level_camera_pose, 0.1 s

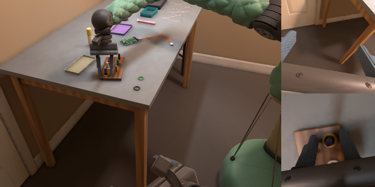R -151 558 864, 1 93 -36, -100 0 -3, 39. L -8 451 293, -58 47 67, 76 2 65, 110. Camera 591, 0 62 79, 100 0 0
R462639466501593464400500497039 L498613323442547567576502565110

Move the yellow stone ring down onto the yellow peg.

R462640466501593464400500497039 L498613323442547567576503565110
